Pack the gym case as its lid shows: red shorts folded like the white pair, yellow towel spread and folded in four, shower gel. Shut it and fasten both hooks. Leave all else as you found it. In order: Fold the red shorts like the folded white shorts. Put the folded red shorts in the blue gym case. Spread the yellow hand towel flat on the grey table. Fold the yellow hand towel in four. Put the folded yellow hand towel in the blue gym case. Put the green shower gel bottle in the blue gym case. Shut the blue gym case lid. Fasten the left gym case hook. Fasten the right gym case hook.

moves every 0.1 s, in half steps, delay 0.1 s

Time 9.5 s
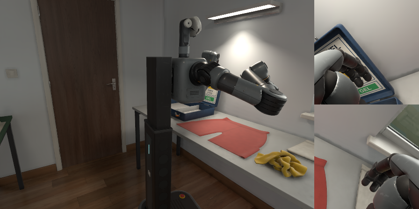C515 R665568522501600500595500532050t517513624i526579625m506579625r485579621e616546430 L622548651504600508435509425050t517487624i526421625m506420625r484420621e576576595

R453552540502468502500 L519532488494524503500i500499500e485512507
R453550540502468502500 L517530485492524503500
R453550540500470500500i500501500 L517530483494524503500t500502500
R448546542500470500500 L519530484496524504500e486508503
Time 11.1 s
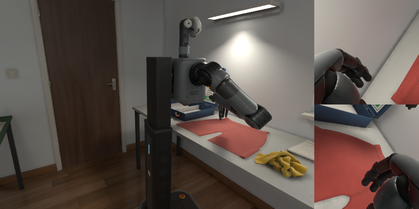C515 R612606561500600500535500594049t517514624i526579625m506579625r485579621e615568447 L639580643500600500401500490048t517485624i526421625m506421625r485421621e555586609

R434538545500472500500 L520538498500524498500
R432538545500472500500 L518540498500524498500
R432536547502472500500 L518540498500524500500
R432534549502474502500 L518540496500526500500
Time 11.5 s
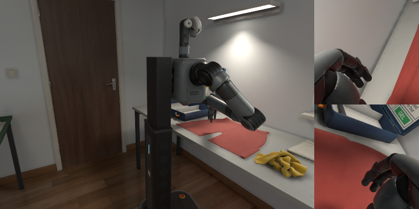C515 R597614571501600500513500599049t517514624i526579625m506579625r485579621e614574458 L643589643500600500400500508048t517485624i526421625m506421625r485421621e554585610

R434532549500476502500 L520538496500524498500
R436526551500480500500 L520540496500524498500
R433520557502484500500 L518542498500524500500
R433518559502486500500 L518548499500524500500
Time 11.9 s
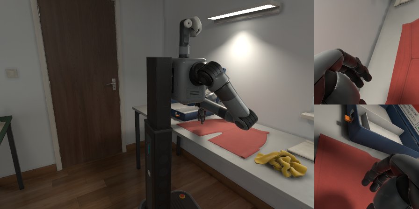C515 R583621582500600499496501600049t517514624i526579625m506579625r485579621e613579471 L648598642500600500404500527048t517485624i526421625m506421625r485421621e555584612

R435518559500486500500 L518554501500524498500
R435518557500486502500e484506571 L518560503500526498500
R433518557502484502500 L520566506500526500500
R435518557502486500500 L519566508500524500500
